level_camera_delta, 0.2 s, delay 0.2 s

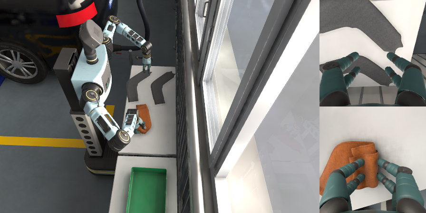R -127 1442 921, 10 99 12, -62 16 -77, 25, tips 19 -24 131, 19 17 131, -19 17 131, -19 -26 130. L -79 1336 1436, 0 100 0, 9 0 100, 58, tips 19 37 131, 19 -37 131, -19 -37 131, -19 37 131. Base. Camera 1462, 1 79 62, 100 -2 0

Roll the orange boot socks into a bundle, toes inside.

R501504500499500501494t500499500i500492500m500492500r500498501 L500500500500500500501t500501499i500500500m500500500r500500500 B500500500
